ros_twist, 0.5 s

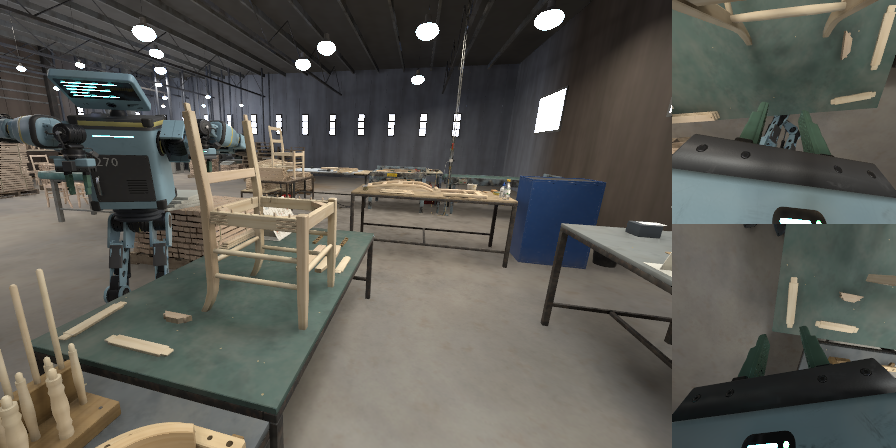R 467 12 1072, 1 0 -100, 8 100 0, 43. L 301 420 1117, -1 0 -100, 69 -72 0, 43. Base. Camera 1781 697 1253, -95 22 -24, 22 98 2

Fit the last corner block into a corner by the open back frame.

right_twist: {linear: {x: 0.000, y: 0.000, z: 0.000}, angular: {x: 0.00, y: 0.00, z: 0.00}}
right_gripper: {position: 0.043}
left_twist: {linear: {x: 0.000, y: 0.000, z: 0.000}, angular: {x: 0.00, y: 0.00, z: 0.00}}
left_gripper: {position: 0.043}
cmd_vel: {linear: {x: 0.130, y: -0.008}, angular: {z: 0.134}}
